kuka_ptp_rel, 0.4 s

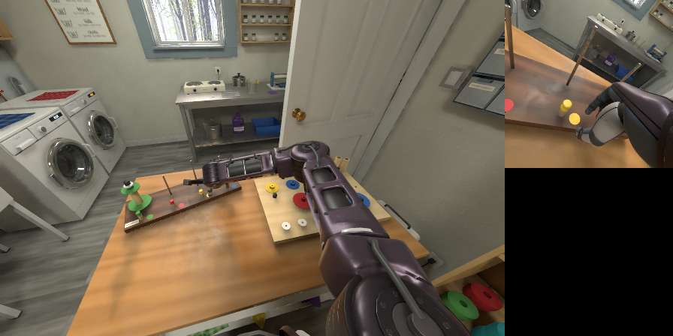R joints 86 40 -103 95 45 -65 101, 596 -150 59, 9 17 -98, 89 -45 0, 15, tips 12 20 104, 13 59 106, 6 37 60, -9 34 54, -19 34 48. Torso joints 639. Base. Head -32 39. Camera 124 -47 550, 65 -41 -64, -53 -85 0

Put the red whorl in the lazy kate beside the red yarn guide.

PTP_REL {A1 0.60, A2 18.53, A3 -1.25, A4 13.93, A5 -3.02, A6 4.30, A7 -1.87}
GRIP(15.5)
SET_middle({middle_x 0.0, middle_y -0.2, middle_z 1.2})
